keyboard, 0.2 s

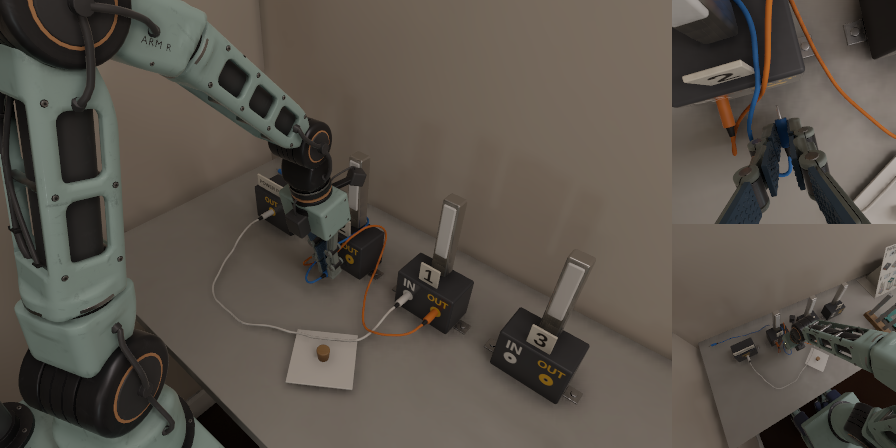R -7 586 626, 14 98 15, 74 0 -68, 11. Camera 643, 1 62 79, 100 -1 0

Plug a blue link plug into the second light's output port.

> d8 r2 w3 x11
